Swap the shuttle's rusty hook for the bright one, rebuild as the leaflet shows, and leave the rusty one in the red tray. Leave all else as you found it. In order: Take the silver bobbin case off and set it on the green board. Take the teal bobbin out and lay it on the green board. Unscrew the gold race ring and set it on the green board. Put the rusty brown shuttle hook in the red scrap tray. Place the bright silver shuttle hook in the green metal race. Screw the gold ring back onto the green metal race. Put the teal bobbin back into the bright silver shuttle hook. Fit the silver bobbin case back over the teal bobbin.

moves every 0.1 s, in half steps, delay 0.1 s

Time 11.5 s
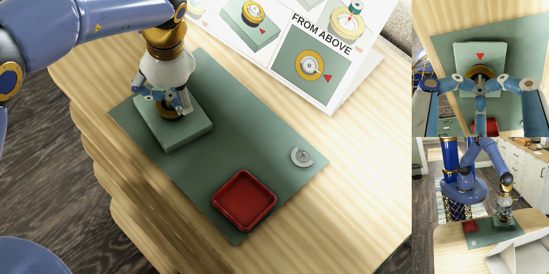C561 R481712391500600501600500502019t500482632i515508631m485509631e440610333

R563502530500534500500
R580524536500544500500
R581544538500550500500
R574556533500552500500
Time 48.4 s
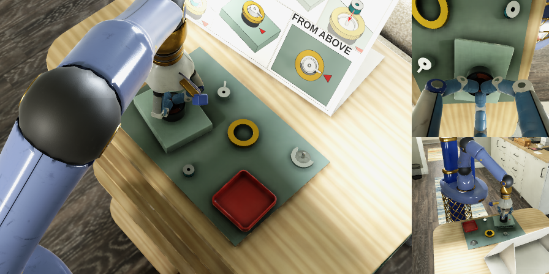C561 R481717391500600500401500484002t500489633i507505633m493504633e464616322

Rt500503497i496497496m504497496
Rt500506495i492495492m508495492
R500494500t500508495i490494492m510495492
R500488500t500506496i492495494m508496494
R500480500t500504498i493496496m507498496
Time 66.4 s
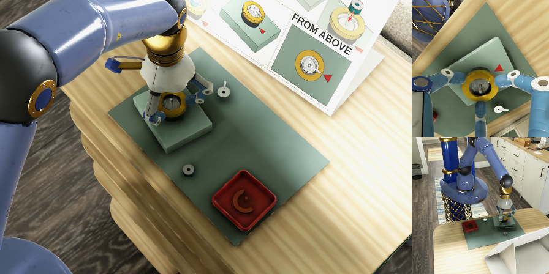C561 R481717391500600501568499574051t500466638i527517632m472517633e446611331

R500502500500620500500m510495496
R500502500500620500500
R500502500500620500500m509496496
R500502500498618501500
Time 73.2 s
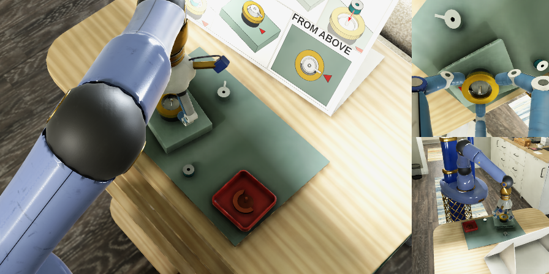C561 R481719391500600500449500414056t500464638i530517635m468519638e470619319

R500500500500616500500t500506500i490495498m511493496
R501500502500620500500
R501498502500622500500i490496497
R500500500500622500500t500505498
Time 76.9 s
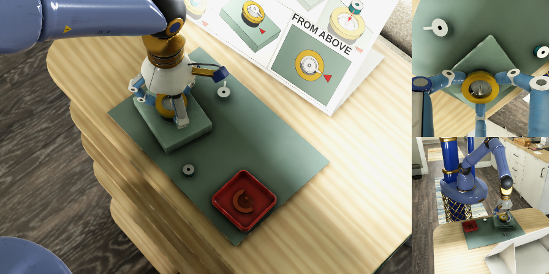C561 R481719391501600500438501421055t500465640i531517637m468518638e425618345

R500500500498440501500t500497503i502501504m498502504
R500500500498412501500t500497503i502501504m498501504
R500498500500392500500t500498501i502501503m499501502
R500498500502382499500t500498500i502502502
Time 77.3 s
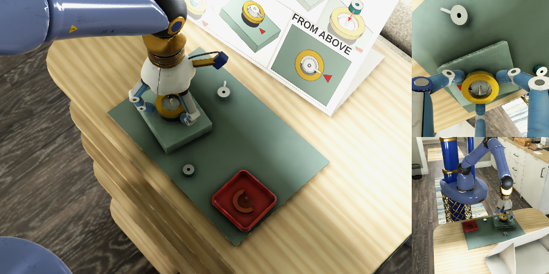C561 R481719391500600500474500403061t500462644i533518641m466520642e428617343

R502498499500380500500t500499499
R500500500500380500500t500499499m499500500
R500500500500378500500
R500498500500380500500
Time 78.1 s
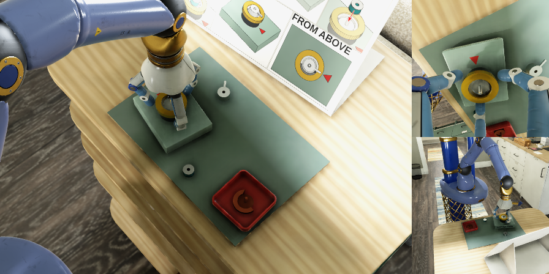C561 R481719391501600500600499502065t500460642i535520643m465520643e441612335

R500500500500380500500
R500500500500380500500
R500498500500382500500
R500498500500380500500
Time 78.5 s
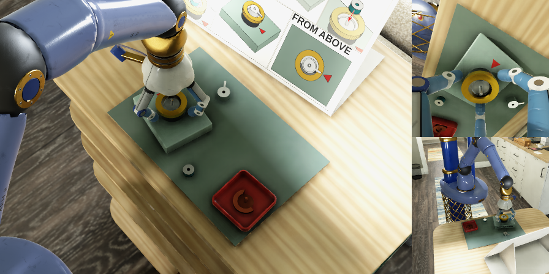C561 R481719391501600501562499578065t500460642i535520643m465520643e447612331

R500500500500380500500e534504481
R500500500498380501500
R500500500500382500500
R500500500500382500500
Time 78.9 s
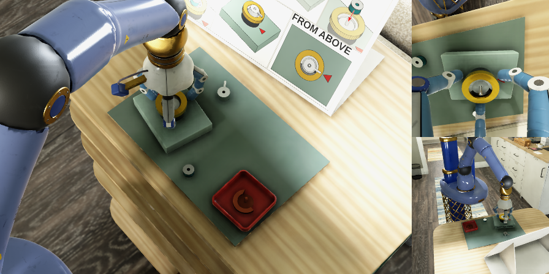C561 R481719391500600500490500599065t500460642i535520643m465520643e452613328

R499500498500380500500
R500500500500382500500
R500500500500380500500
R500500500500380500500
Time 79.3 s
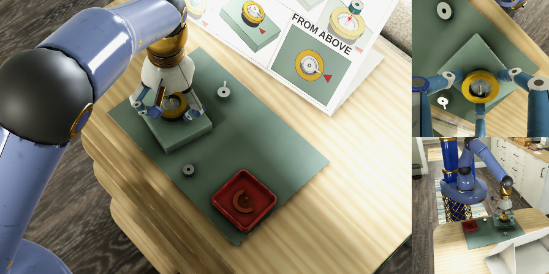C561 R481719391500600500417500556065t500460642i535520643m465520643e458614325

R500500500500380500500
R500500500500380500500
R500500500500380500500
R500500500500382500500
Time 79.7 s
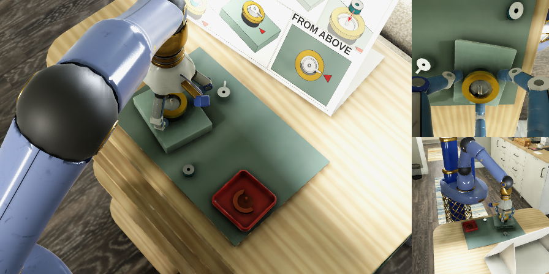C561 R481719391500600500404500472065t500460642i535520643m465520643e464616322

R500500500500386500500
R500500500500402500500
R500498500500424500500
R500500500500456500500
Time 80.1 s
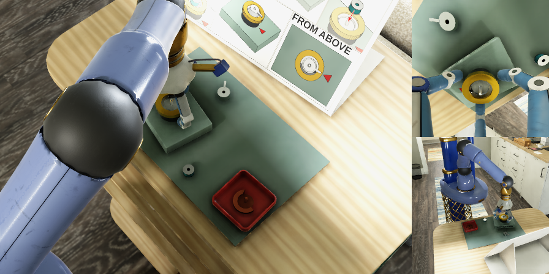C561 R481719391500600500461500408065t500460642i535520643m465520643e470620319

R500500500
hold
hold
R499500498501506502500t500504496i496498494m504498494
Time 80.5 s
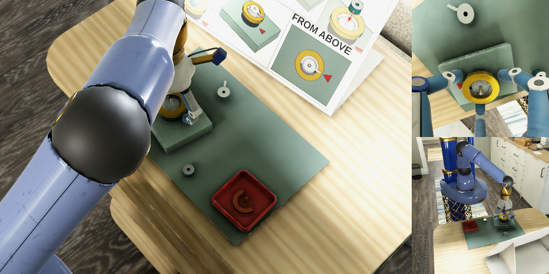C561 R481719391500600500472500404065t500460642i535520643m465520643e471620319

R499500498501510502500t500506493
R502498499500514500500t500505494i496498494m504498494
R500500500500516500500i496498494m504498494
R500500500500524500500t500498503i501500500m502499497
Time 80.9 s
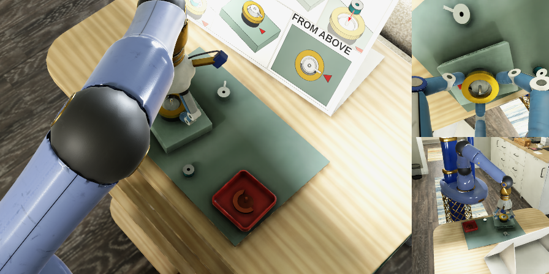C561 R481719391500600500465500406056t500465636i531518637m469518637e470620319

R500498500500540500500t500501504i494497499m505496499
R500498500500572500500t500508501i489494498m511493498
R500500500500602500500t500513497i483491493m516490495
R500500500500618500500
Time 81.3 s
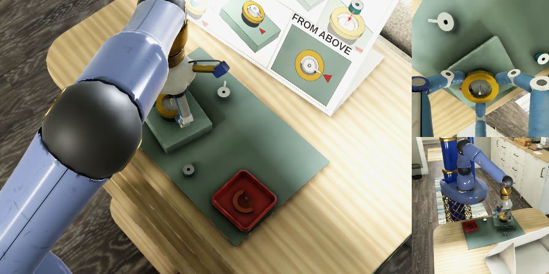C561 R481719391500600501438500421053t500464640i529517636m471517636e468618320

R500500500500622500500i485492494
R500500500500620500500
R502500499497618500500
R503502500497620500500
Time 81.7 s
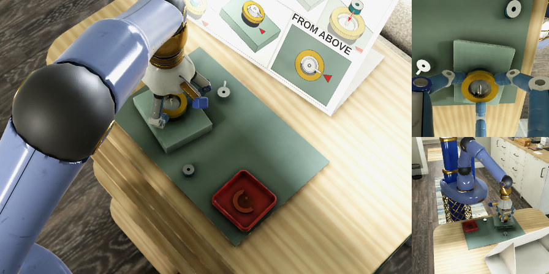C561 R481719391500600501400500507051t500465640i529516636m472517636e460614324

R503502500500620500500
R502500499500622500500
R502500499500620500500
R502502499498620501500
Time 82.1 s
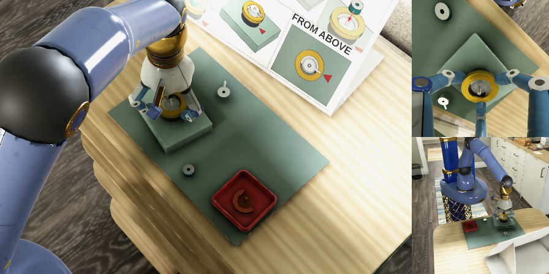C561 R481719391500600501433499575051t500465640i529516636m472517636e455613326

R502502499498622501500
R502502499498620501500
R500502497500620500500
R500502497500620500500
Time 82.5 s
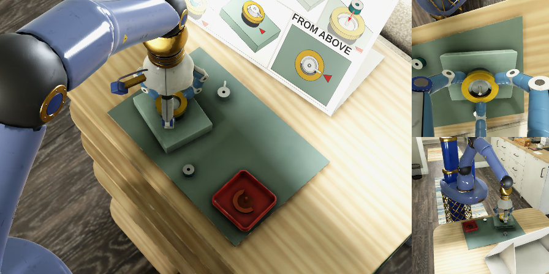C561 R481719391500600501525499597051t500465640i529516636m472517636e448612330

R500502497498620501500
R500502497498618501500
R500502497498620501500
R499502498500620500500
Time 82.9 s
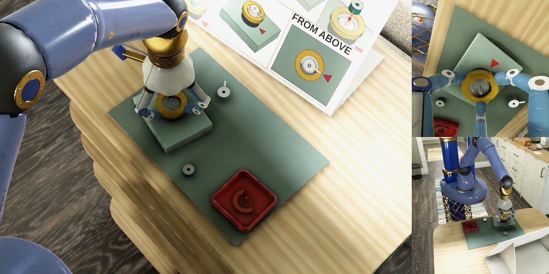C561 R481719391500600501585499552051t500465640i529516636m472517636e444612333

R499502498500622500500
R499502498500620500500t500512496i485494494m513490494
R499502498498620501500e481504514
R499502498500618500500
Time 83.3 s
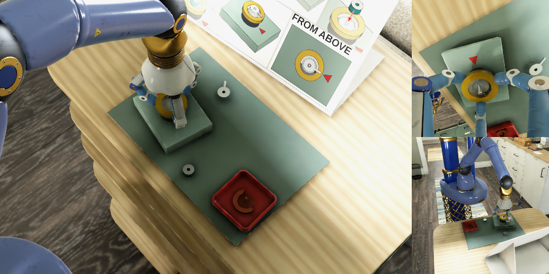C561 R481719391501600500590500457051t500465640i529516636m472517636e437613337

R500502500500618500500
R500502500500604500500
R500502500500588500500
R500502500500570500500
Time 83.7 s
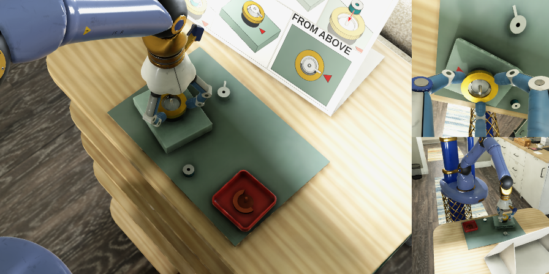C561 R481719391500600500532500405051t500465640i529515636m472517636e433614340

R498502501500554500500
R500502500500542500500
R500502500500532500500i484496494m512488494
R501502502500518500500
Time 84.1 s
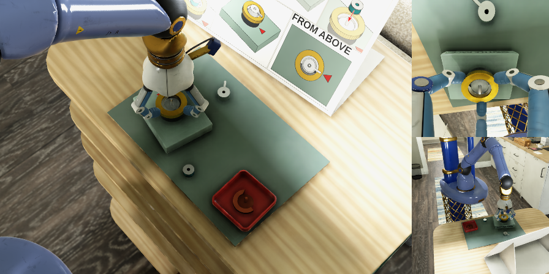C561 R481719391500600500498500400051t500465640i530514636m473519636e431615341

Ri483499494m510485494
hold
hold
R500500500500500500500i483499495m510483494
hold
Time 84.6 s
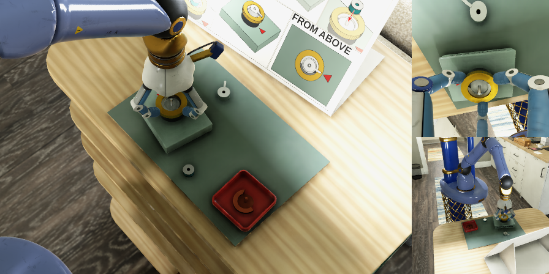C561 R481719391500600500491500400051t500465640i529514636m473520636e430615342

hold
hold
R500502503500498500500t500508497i491498498m507490497
R500502503500496500500t500501500i499500500m501498500
Rt500499501i501500501m500500501
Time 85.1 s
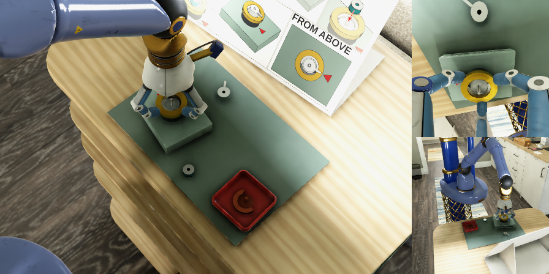C561 R481719391500600500493500400051t500465641i528515636m473519636e430615342

Ri501500502m499501502
R498496501t500498502i501500503m499500503
R498490501500498500500t500497503i502501504m498500504
R500472500500496500500t500495504i502501505m497501505
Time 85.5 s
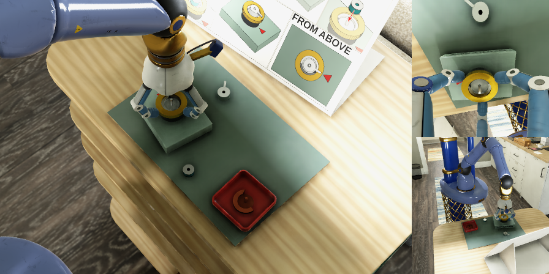C561 R481718391500600500494500400056t500462642i531516639m471521639e430615341

R502460499500496500500t500497503i502501504m498501503
R502470499t500499500i502502502m498500501
R500488500m498499500
Rt500501498i501502500
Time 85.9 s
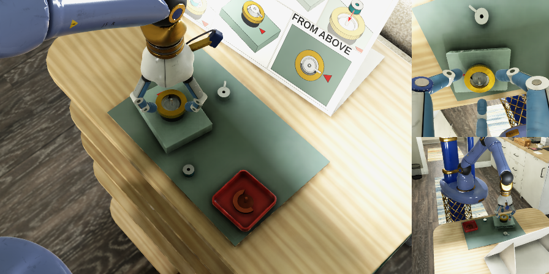C561 R481712391500600500496500400062t500459645i533518643m468522642e430613339

Rt500500498i501502500m498499500
R500498497t500501498i499501497m500498497
R504490483500506500500t500504494i494497490m505495490
R510484460500514500500t500511490i491495491m509494491
R519502428500522500500t500511491i491495493m510494493
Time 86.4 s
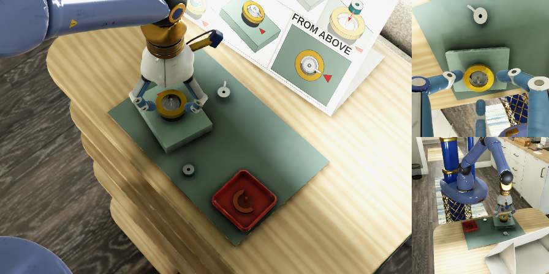C561 R482711390500600500494500400059t500461642i532518640m468519639e429612338

R525530404500526500500t500508494i497498497m503498497
R525550398500528500500t500504498i497498499m503498499
R523556405500528500500t500503499i497498500m502499500
R517550432500526500500t500497503i497499499m502499499
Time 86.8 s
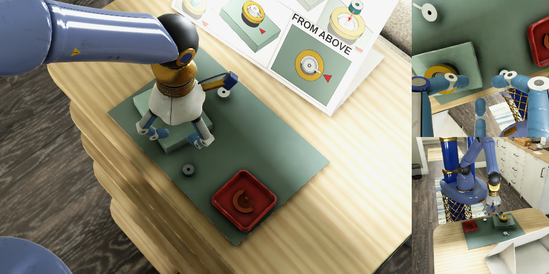C561 R487718369500600501474501403039t500472633i524514633m476514632e432607332

R511540458498520501500t500498501i493496497m507496497
R505520482497510500500t500502499i499500500m501499500
R500506494499504498500t500504498
hold
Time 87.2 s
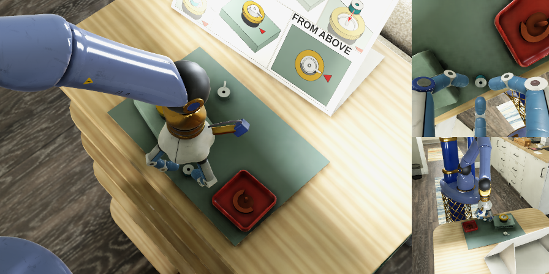C561 R489724362500600500463500407033t500471634i519511631m480511631e434609333

hold
R500510500t500502500i498498500m502499500
R500520500t500504500i496497500m504498500
R500520500t500504500
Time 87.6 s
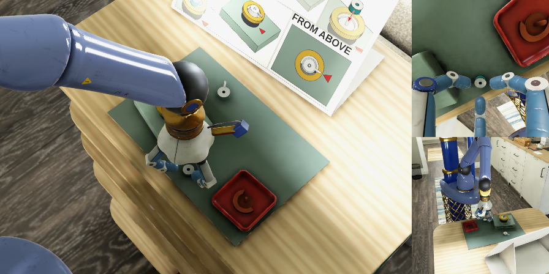C561 R489725361501600500462500407033t500475633i521512633m479512632e434609333

R500514500t500504500i496498500m504498500
R500506500t500504500i496498500m504498500
R500502500i496498500m504498500
Rt500504500i496497500m504498500
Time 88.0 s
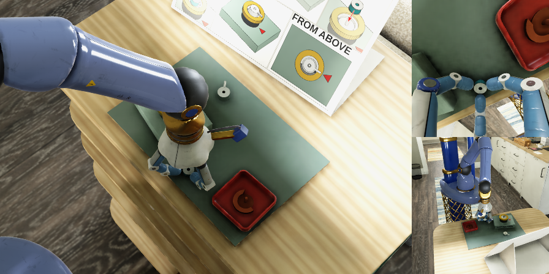C561 R489728362500600500463500407023t500480633i516509633m483510632e435610335

Rt500504500i496497500m504498500
Rt500504500i496497500m504498500
Rt500501499i497499498m502499499
R500496500t500504496i493496494m507496495
